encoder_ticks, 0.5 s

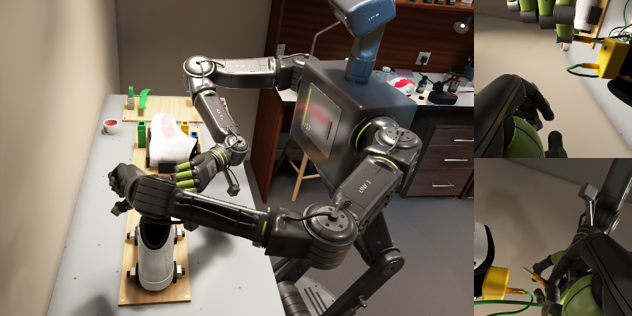R joints 87 17 -109 114 -18 -69 41, 526 77 1072, 97 -6 -23, 13 94 31, 0, tips 17 37 106, 19 50 108, 6 45 63, -10 44 56, -22 42 50. L joints 85 36 -81 68 132 -54 -107, 629 92 1069, 56 -36 -74, 38 91 -16, 6, tips 17 -32 106, 18 -62 108, 6 -43 74, -10 -40 66, -22 -39 59. Torso joints 454. Base. Camera 655 782 1657, -33 -76 -56, -94 32 11
3037,2242,805,3346,1839,1261,2519,0,17,37,106,19,50,108,6,45,63,-10,44,56,-22,42,50,3014,2460,1125,2824,3551,1437,827,6,17,-32,106,18,-62,108,6,-43,74,-10,-40,66,-22,-39,59,454,0,0,2048

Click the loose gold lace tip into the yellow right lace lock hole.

3142,2211,747,3337,1987,1312,2377,0,19,46,102,21,41,102,6,46,63,-10,43,56,-22,42,50,2997,2378,1153,2639,3630,1265,669,6,17,-32,106,18,-62,108,6,-44,74,-10,-41,66,-21,-39,59,455,0,0,2048
